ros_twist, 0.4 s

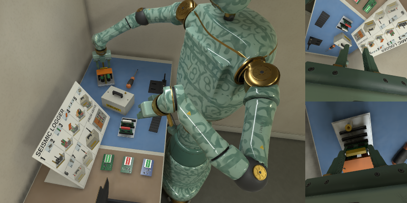R 404 -555 87, 0 2 -100, -99 16 0, 58. L 395 121 392, 23 -48 -85, 97 0 26, 34. Base. Camera 596 579 1040, -29 -59 -75, -92 40 5

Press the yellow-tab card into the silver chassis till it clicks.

right_twist: {linear: {x: 0.000, y: 0.003, z: 0.024}, angular: {x: 0.00, y: 0.00, z: 0.00}}
right_gripper: {position: 0.058}
left_twist: {linear: {x: 0.000, y: 0.000, z: 0.000}, angular: {x: 0.00, y: 0.00, z: 0.00}}
left_gripper: {position: 0.034}
cmd_vel: {linear: {x: 0.000, y: 0.000}, angular: {z: 0.000}}
